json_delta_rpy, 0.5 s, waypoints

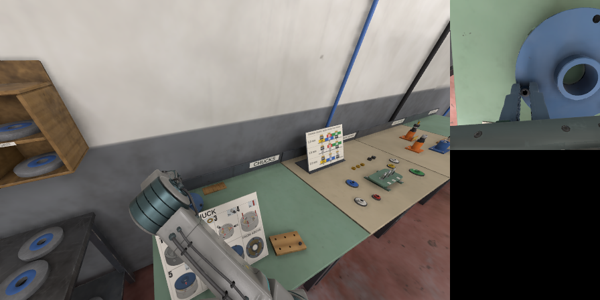R 524 353 90, 0 0 -100, 55 -83 0, 12. Base. Camera 13 144 773, 85 -6 -53, -7 -100 0

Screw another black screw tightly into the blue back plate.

{"arm": {"position": {"x": -0.2, "y": -0.6, "z": -0.1}, "rotation": {"roll": 0.0, "pitch": -0.2, "yaw": -11.0}, "grip": 0.00}}
